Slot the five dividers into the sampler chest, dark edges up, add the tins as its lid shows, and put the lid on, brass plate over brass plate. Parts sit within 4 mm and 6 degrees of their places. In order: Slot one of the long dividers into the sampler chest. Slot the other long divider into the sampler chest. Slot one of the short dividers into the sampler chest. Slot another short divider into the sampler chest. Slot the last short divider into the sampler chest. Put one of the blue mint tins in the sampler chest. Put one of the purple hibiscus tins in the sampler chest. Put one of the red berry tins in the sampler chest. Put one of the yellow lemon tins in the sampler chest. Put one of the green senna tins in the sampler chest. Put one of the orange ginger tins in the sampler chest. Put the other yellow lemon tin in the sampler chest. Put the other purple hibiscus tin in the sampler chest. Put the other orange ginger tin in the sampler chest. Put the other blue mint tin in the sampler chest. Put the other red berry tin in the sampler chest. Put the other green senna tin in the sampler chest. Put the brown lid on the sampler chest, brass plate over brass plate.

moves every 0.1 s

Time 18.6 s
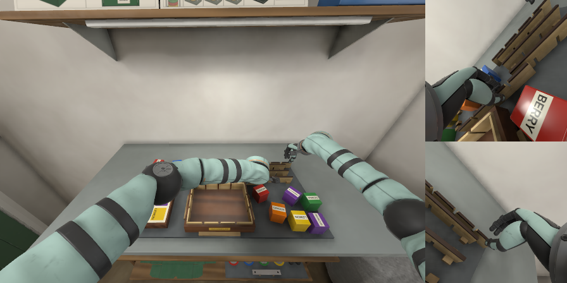C534 R594616383501600505502495600017t513524605i520554605m505554605e602573284 L538624356500600505499505400001t513468605i520454606m506454606e471561301

hold
L499495499
L499489499
L499478499
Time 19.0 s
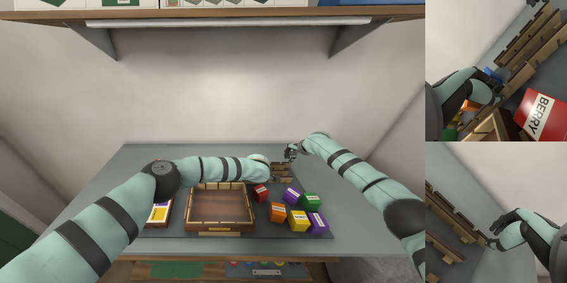C534 R594616383501600505502495600017t513524605i520554605m505554605e602573283 L538621356500600505499505400001t513468605i520454606m505454606e471560301

L498469498e497481503
L498469498
L499473499
L499483499
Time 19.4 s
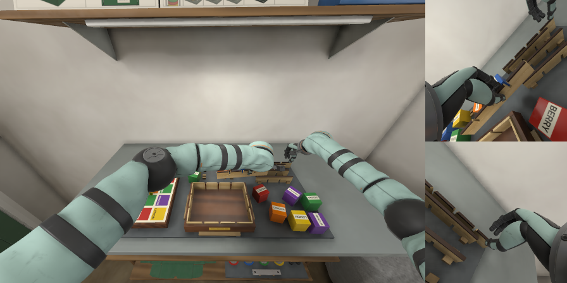C534 R594616383501600505502495600017t513524605i520554605m505554605e602573283 L538609356500600505499505400001t513468605i520454606m505455606e469552302

L498492499
L498496499
hold
hold
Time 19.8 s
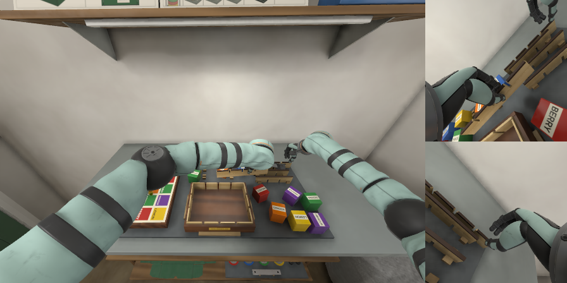C534 R594616383501600505502495600017t513524605i520554605m505554605e602573283 L538609356500600505499505400001t513468605i520454606m505455606e469551302

L496497495
L492495489500500501500
L484495477500501503500
L476496465501502504500
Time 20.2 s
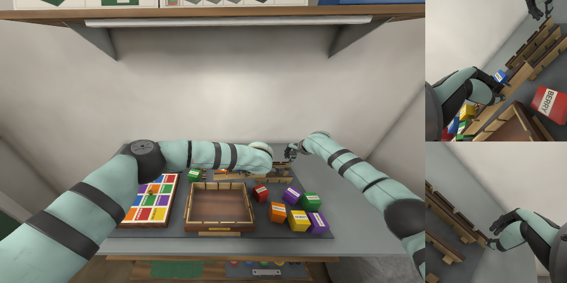C534 R594616383501600505502495600017t513524605i520554605m505554605e602573283 L533608349497600506498506400001t513468605i520454606m505455606e464549304

L471497458501502505500e475481505
R499498498500500500500 L469498455500501506500
R499498498 L469499454499501507500
L471499457499501506500
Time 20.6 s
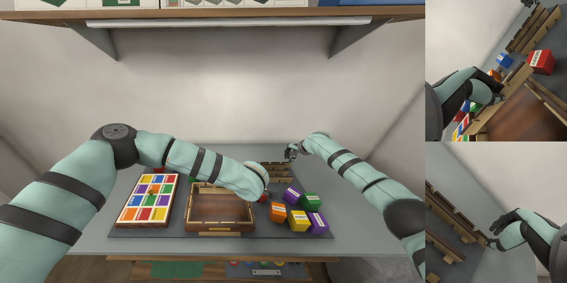C534 R594616383501600505501495600017t513524605i520554605m505554605e602573284 L520608331489599507495507400001t513468605i520454606m505455606e453540306

L475498465500501505500
L481499474499501504500
L489500485499500503500
L496501493
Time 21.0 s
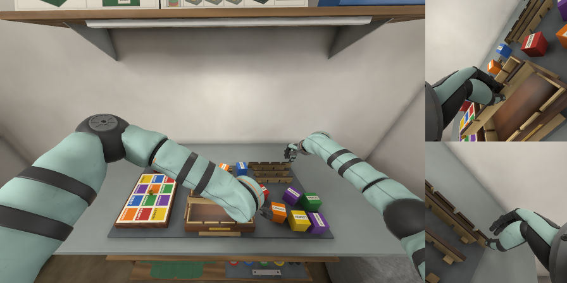C534 R594616383501600505501495600017t513524605i520554605m505554605e602573284 L513608322485599507494506400001t513468605i520454606m505455606e450535305

L499502497
hold
L499500499
hold
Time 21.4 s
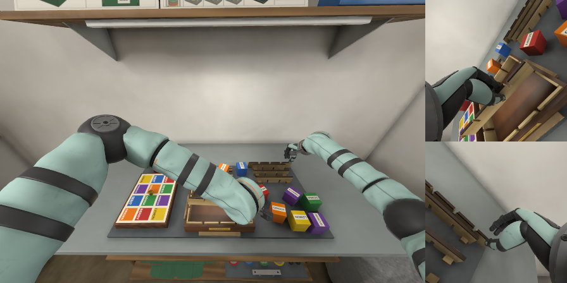C534 R594616383501600505501495600017t513524605i520554605m505554605e602573284 L513609321485599507494506400001t513468605i520454606m505455606e451535305

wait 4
L500499499
hold
hold
hold
R499501499 L498499499500501500500
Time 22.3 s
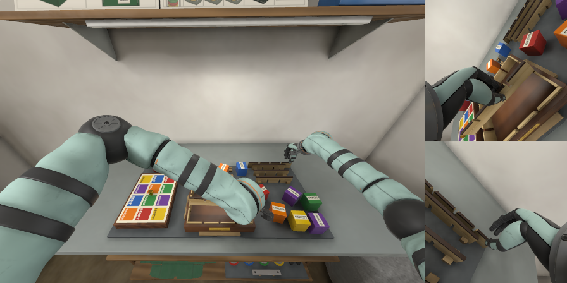C534 R594616383501600505502495600017t513524605i520554605m505554605e602573284 L513609321485599507494506400001t513468605i520454606m505455606e451535305

R500505499500500501500t500504500i500497500m500497500 L498500499
R500510499t500506500i500494500m500495500 L499502499
R500513498m500495500 L499504499
R499512498t500506500i500494500m500494500 L499503500
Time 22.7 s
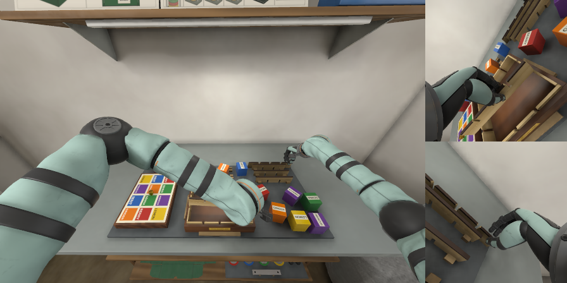C534 R595621383500600505502495600009t513529605i520549606m505550605e601575284 L513611321484599507493506400001t513468605i520454606m505455606e451537306

R498508499t500506500i500494500m500494500 L499501502
Rt500505500i500494500m500494500 L499500503
R499499498t500502499i500497499m500499499 L498500504
Rt500506497i499497498m500498498 L498501503501501499500
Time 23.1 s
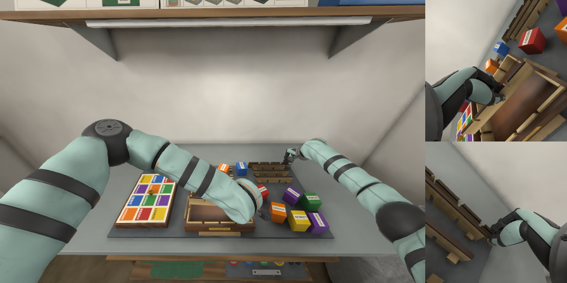C534 R595624383500600505501495600002t513531606i521546607m506546606e600576284 L513612323484599507493506400001t513468605i520454606m505455606e451538306

Rt500507497i499497498 L498502502501501498500
Ri499499498 L498504499500500498500
Rt501507498 L498505497500500498500
L498504496500500498500
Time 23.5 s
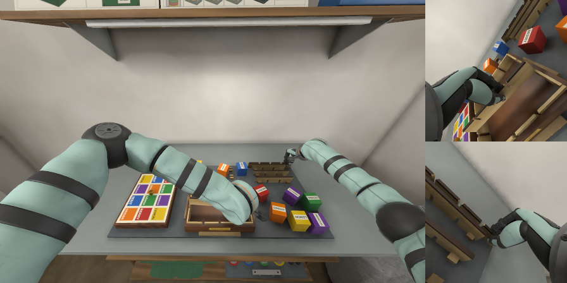C534 R595624383500600505502495600002t513531605i520545606m506546605e600576284 L513614323487599507492506400001t513468605i520454606m505455606e449540306

L499503496500500498500
L499502496500500498500
R501498498 L499501496500500498500
R505498498 L499500497500500497500
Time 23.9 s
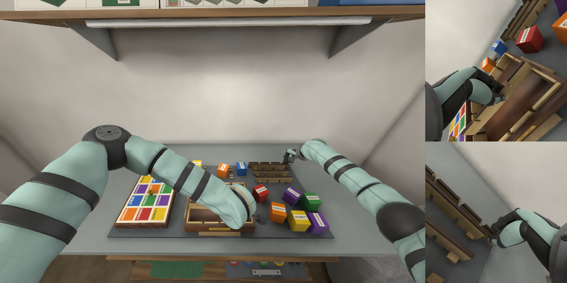C534 R595624383500600505502495600002t513532604i520546605m506546605e600576284 L513616322490599507493506400001t513468605i520454606m505455606e448541307

R510497498 L500500498500500497500
R517497498 L499500499500500497500
R524498499 L499500500
R525498499 L499500500500500499500
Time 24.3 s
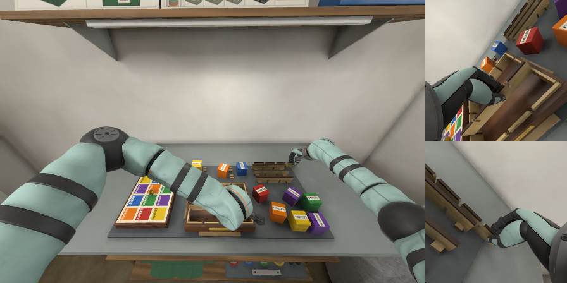C534 R603624383500600505501495600002t513532604i520546605m506546605e600576284 L513616322494600507493507400001t513468605i520454606m505455606e447542307

R524497498t500504499 L499499500
R519498498t500501500i500499500m500499500
R512498498t500499500i500501500m500501500
R505497498t500499500i500502500m500502500
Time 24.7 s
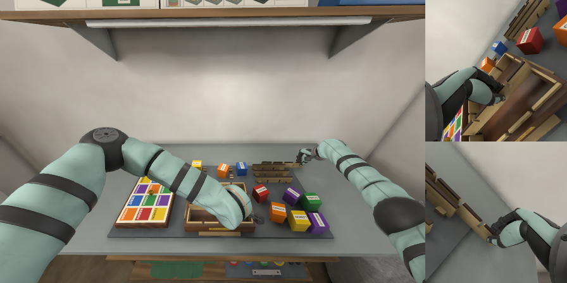C534 R612624383499600505501495600003t513531605i520547605m506546605e598574286 L512616323495600507493507400001t513468605i520454606m505455606e446543307

Rt500498500i500502500m500502500
Rt500498500i500503500m500503500
R497498497t500496500i500504500m500505500
R492498497i500504500
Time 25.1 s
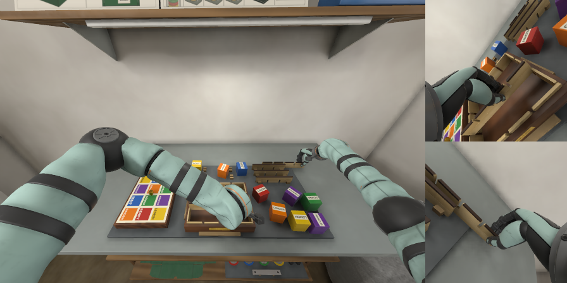C534 R612624383500600505502495600008t513529605i520550605m506550605e599574286 L513616323495600507493507400001t513468605i520454606m505455606e446543307

R486498498
R479498498
R474498498
R472497498
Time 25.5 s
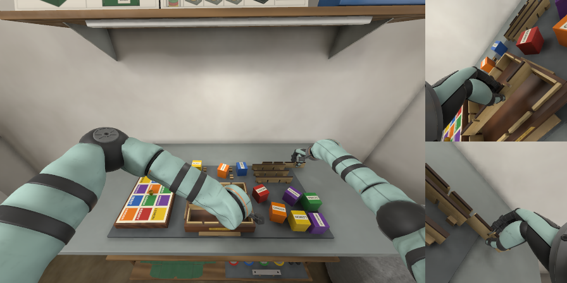C534 R604624383500600505502495600014t513527605i520552605m506553605e600576284 L512616323494600507493507400001t513468605i520454606m505455606e446543307

R473497498
R480498498
R487498498
R493498499
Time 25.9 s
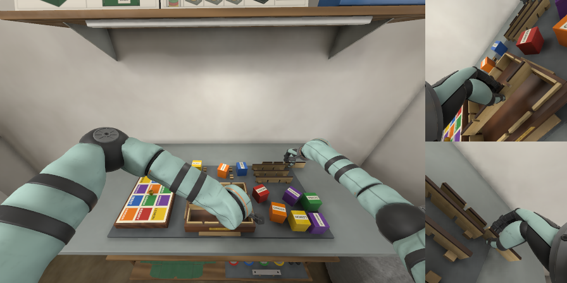C534 R595624383500600505502495600014t513526605i520552605m506553605e600577284 L513616323495600507493507400001t513468605i520454606m505455606e446543307

hold
hold
Rt500504500i500497500m500497500
Rt500506500i500495500m500495500
R498498498t500506500i500495500
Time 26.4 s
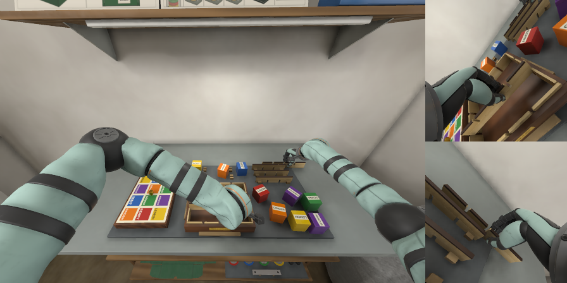C534 R595624383500600505502495600009t513529605i520550606m506551605e600577284 L513616323494600507493507400001t513468605i520454606m505455606e446543307

Rt500506500i500494500m500495500e498496503
Rt500505500i500494500m500495500
Rt500501500i500499500m500494500
Rt500505498i499498499m499498499
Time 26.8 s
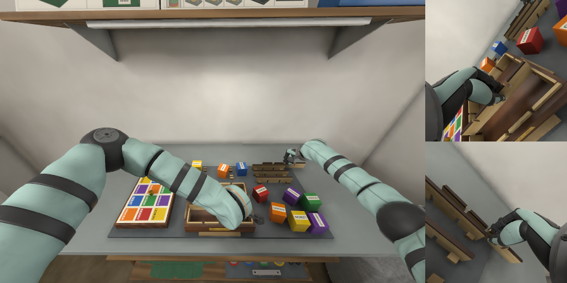C534 R595624383500600505502495600002t513532606i521546606m506546606e600576284 L513617323494600507493507400001t513468605i520454606m505455606e446543307

Rt501508497i499497498
hold
Rt501509498i499495499m500497499
Rm500496498
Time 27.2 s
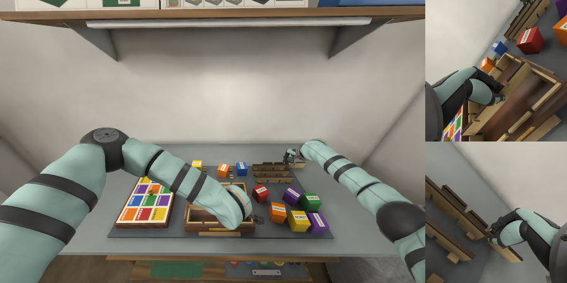C534 R595624383500600505502495600001t513533605i521547606m505547606e600576284 L513617323494600507493507400001t513468605i520454606m505455606e446543307

hold
hold
hold
hold
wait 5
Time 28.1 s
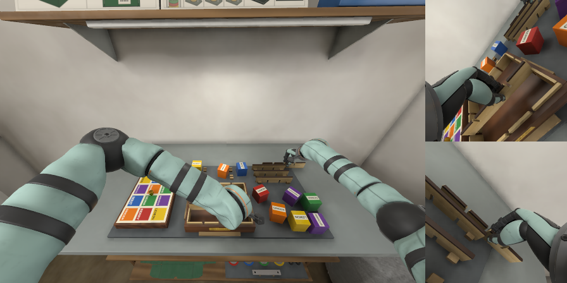C534 R595624383500600505502495600001t513533605i520546606m506547606e600576284 L513617323494600507493507400001t513468605i520454606m505455606e446543307

R499496498
R499488498 Lt500493498i499504498m500503498
R499479499
R499470499
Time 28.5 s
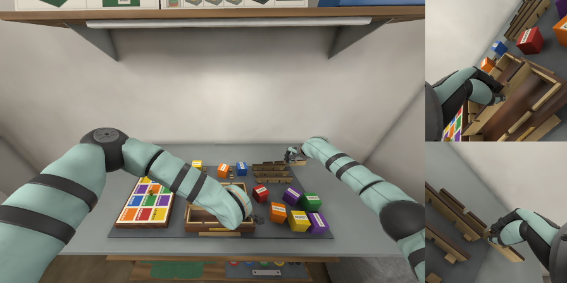C534 R595620383500600505502495600001t513533605i520546606m506547605e601574284 L513617323494600507493507400001t513468605i520454605m506455606e446543307

R499466498
R499473498
R499482499
R499491499
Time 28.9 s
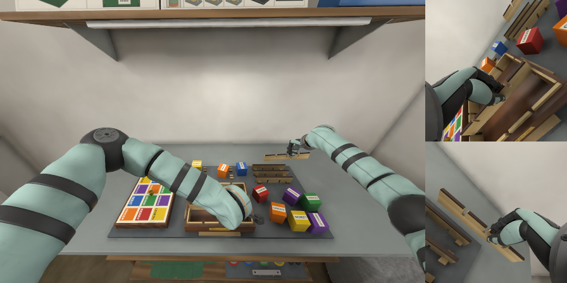C534 R595609383500600505502495600001t513533605i520546606m506547605e603570284 L513617323494600507493507400001t513468605i520454605m506455606e446543307

hold
hold
R498497498
L499499499
R499498498 L498501499
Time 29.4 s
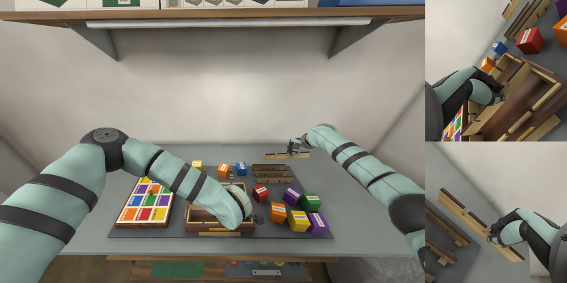C534 R595609383500600505502495600001t513533605i520546606m506547605e603569284 L513617323494600507493507400001t513468605i520454605m506455606e446543307

L498504499500499499500
L499509499
L499513499t501494498i500503499m500503499
L498511499t500498500i500501500m500501500
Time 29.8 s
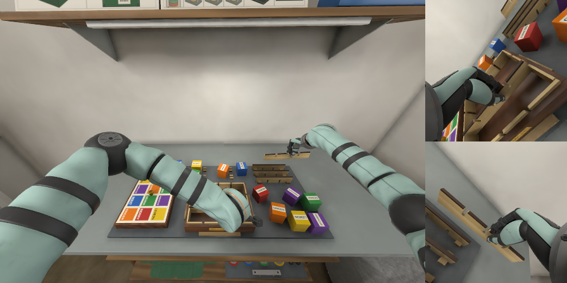C534 R595609383500600505502495600001t513533605i520546606m506547605e603569284 L512621323495600507494507400001t512468605i520454605m506455606e446546307

L499506499t500501500i500499500m500499500
L499502499t500501500i500499500m500499500
L499498499t500502500i500498500m500498500
L499491499t500502500i500497500m500497500
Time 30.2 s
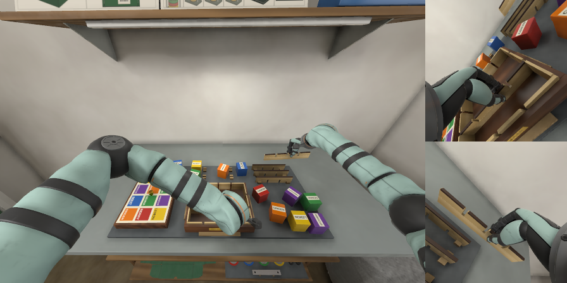C534 R595609383500600505502495600001t513533605i520546606m506547605e603569284 L512623323495600507494507400005t512470605i520453605m506453606e446547307

R498497498 L499483499i500498500m500498500
R495493496 L499473499t500506500i500493500m500493500
R489489493 L498468499t500511499i500488500m500488499
R476489486499500501500 L496474502t500515499i500483500m500484499
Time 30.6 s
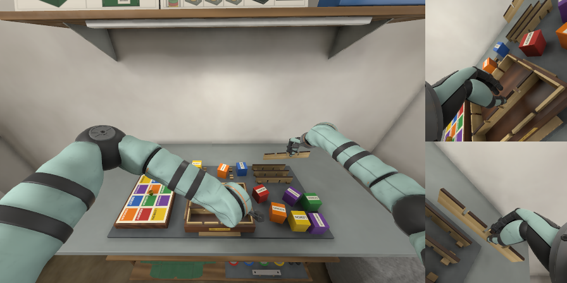C534 R592607382500600505502495600001t513533605i520546606m506547605e604569283 L512613323495600507494507400016t512475605i520446605m506447606e445540307

R464492478499500502500 L491484507500499500500t500518499i500481500m499482499
R457496474499500503500 L480492518499497499500t500516500i500484500m499484500
R454497472499500503500 L470497528499496499500
R452498472499500503500 L464499534499496499500i500496500
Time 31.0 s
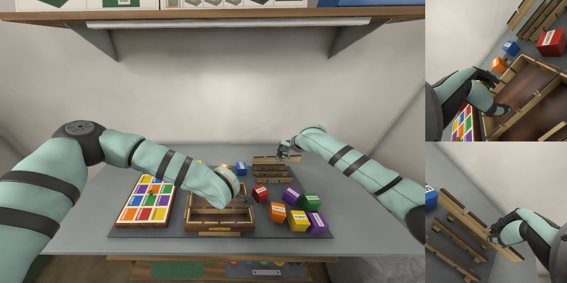C534 R575605372496600504502496600001t513533605i520546606m506547605e608570280 L504609331496600506497505400054t512493605i520426605m505427605e435539306

R451498472499500503500 L461499537499496499500
R451499471499500503500 L460499538499495499500
R452499471499500503500 L461499537500495499500
R452498471499500503500 L461498537500495499500
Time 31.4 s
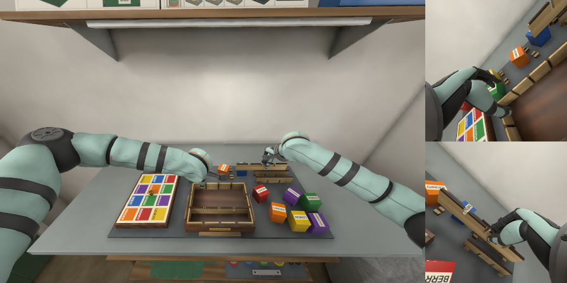C534 R554605360492600504502496600001t513533605i520546606m506547605e607572280 L488609348497600503504503400057t512496605i520425605m505426605e421541304

R453498471499500503500e488501510 L461498538499495499500
R453498472499500503500t500509497i499495498m500497499 L461499537499495499500
R453499472499500503500 L461499537500495499500
R453499472499500503500 L462499537500495499500
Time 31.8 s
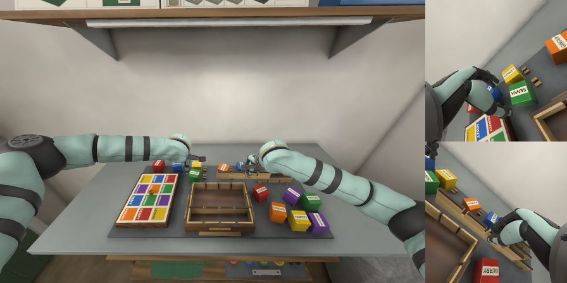C534 R533605347488599503503497600001t512533605i521546606m506547606e601573284 L471609365499600501512501401058t512496605i520425605m505426605e413544302

R454498472499500502500 L464500535500495499500
R458498474499500502500 L470506528500496499500
R465498478499500502500 L478511520500497500500e505510503
R476500485499500502500 L488509512500498500500
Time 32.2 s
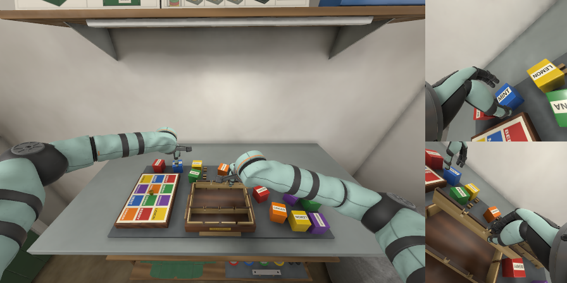C534 R515605337485599502503498600001t512533605i521545606m506547606e591575290 L457612378500600500518500402058t512496605i520425605m505426605e413548301

R488502491 L496504504
R496505495 L500501500
R499506498
R500504499
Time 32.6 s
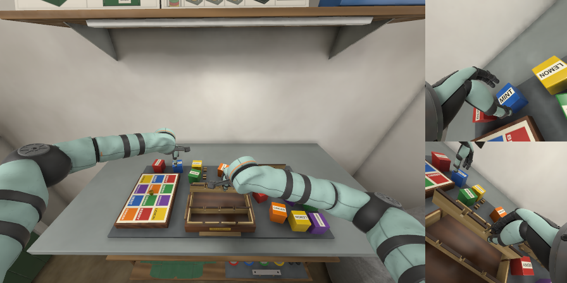C534 R511607335484599502503499600001t512533605i521545606m506547606e589576291 L456614380500600500519500402058t512496605i520425605m505426605e413549302

R501501499t502508497
hold
R500499499
hold
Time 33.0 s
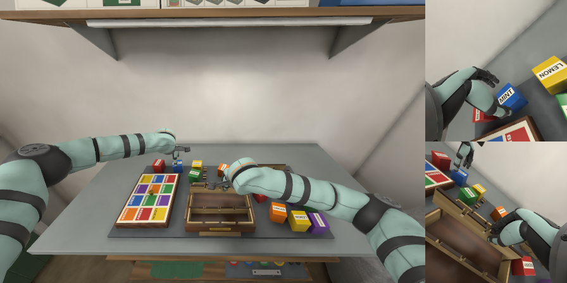C534 R511608335484599502503499600001t513533605i521545606m506547606e589577290 L456614380500600500519500402058t512496605i520425605m505426605e413549302

hold
hold
hold
R502498499
R503499499 L502498498
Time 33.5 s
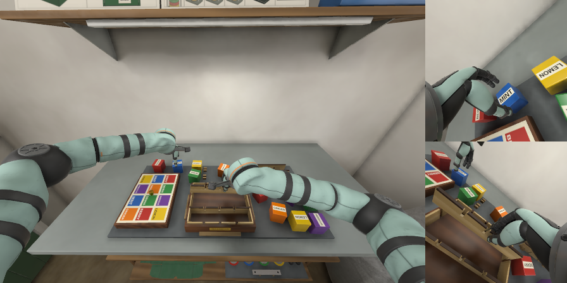C534 R512608335484599502503499600001t513533605i521545606m506547606e589577290 L456614380500600500519500402058t512496605i520425605m505426605e413549302

hold
hold
hold
R500499499501502499500
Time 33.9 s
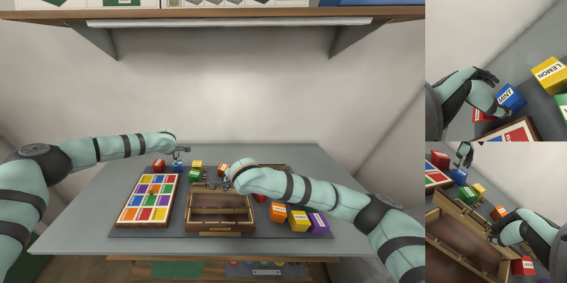C534 R512608335485599502504499600001t513533605i521545606m506547606e589577290 L457613380500600500519500402058t512496605i520425605m505426605e413549302

R500500499502504498500
R500503499502505498500
R500505499501506497500
R500503501501504498500
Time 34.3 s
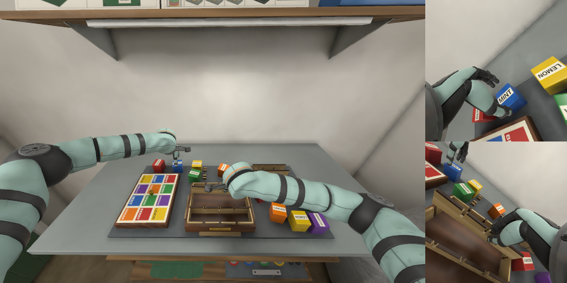C534 R512611335489599505512497599001t513533605i521545606m506547606e587577291 L457613380500600500519500402058t512496605i520425605m505426605e413549302

R500501502
R500501503
R500501504
R500501503500500499500
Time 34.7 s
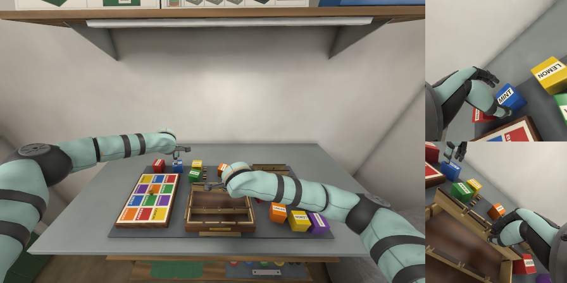C534 R512612337489599505512496599001t513533605i521546606m506547606e586578291 L457613380500600500519500402058t512496605i520425605m505426605e413549302

R499502501
R499503499500500498500
R499505497500500498500
R499504496500500498500
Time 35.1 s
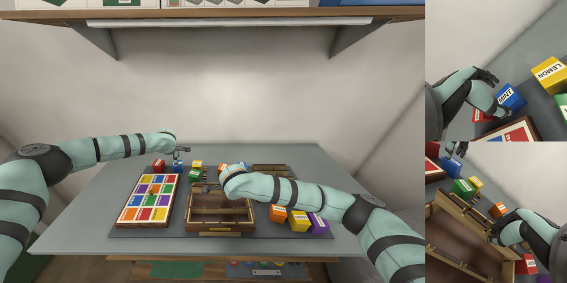C534 R511614337492600505512496599001t513533605i521546606m506547606e585579291 L457613380500600500519500402058t512496605i520425605m505426605e413549302

R500503496500500498500
R500501496501500498500
R501501496500500498500t503508498m499496498
R501501497500500498500
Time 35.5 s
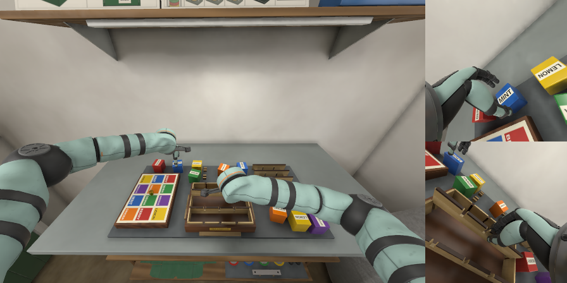C534 R511616336495600505512496599001t513533605i521545606m506547606e584579292 L457613380500600500519500402058t512496605i520425605m505426605e413549302

R501500498500500497500
R500500499500500497500
R500500500500500498500
hold
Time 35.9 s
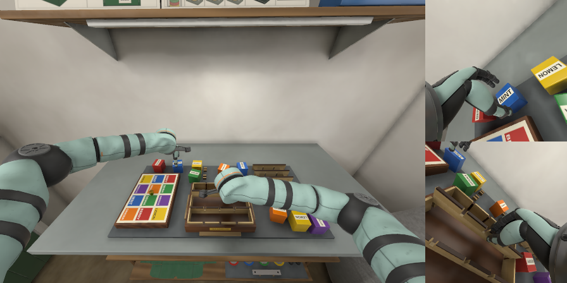C534 R511616336499600505511495599001t514533605i521545606m505547606e582579292 L457614380500600500519500402058t512496605i520425605m505426605e413549302

R500499499
hold
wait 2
R500501499t501509497m500495498
R500504499
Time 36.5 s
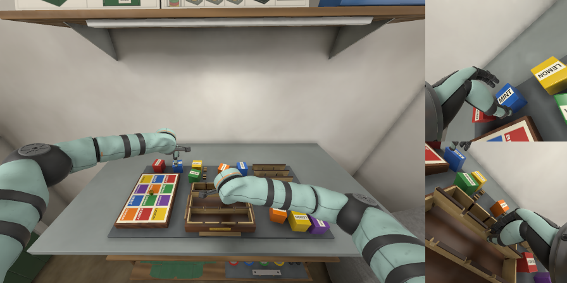C534 R511617336499600505511495599001t513533605i521545606m506547606e582579292 L457613380500600500519500402058t512496605i520425605m505426605e413549302

R500509499500499499500
R500512499t501506498i499497499m499497498
R500510499500500500500t500502500i500499500m500499500
R501505498t500499500i500501500m500501500
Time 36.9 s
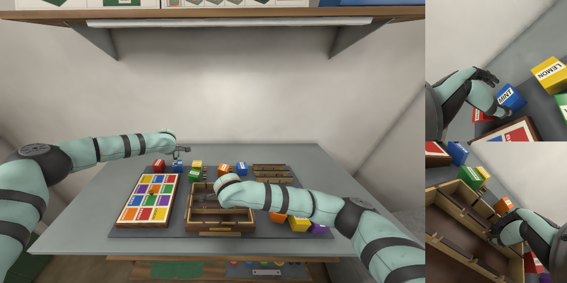C534 R511622336499600505511495599002t513532605i521546606m506547606e581582291 L457614380500600500519500402058t512496605i520425605m505426605e413549302

R501501498t500499500i500501500m500501500
R500498499t500498500i500502500m500502500
R500491499t500498500i500503500m500503500
R501482499i500502500m500502500
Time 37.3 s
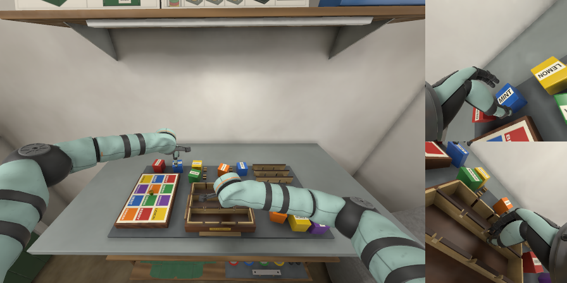C534 R511620336499600505511495599007t513530605i521548606m506550606e582582291 L457613380500600500519500402058t512496605i520425605m505426605e413549302

R501472499t500494499i500507499m500506499
R503465500m500504499
R512469505
R523478512500499500500i499502500
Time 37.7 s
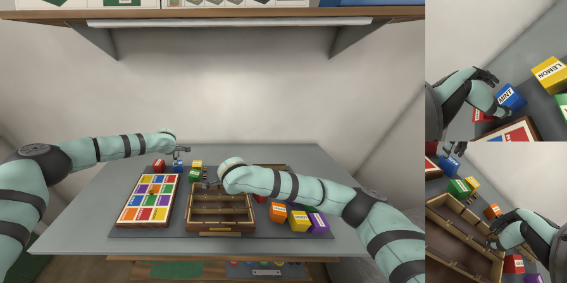C534 R515607338499600505510495599017t513525604i521554605m506554605e584575293 L457614380500600500519500402058t512496605i520425605m505426605e413549302

R535488519500498500500
R544496524500498500500
R547498526500498499500
R548499525500498499500
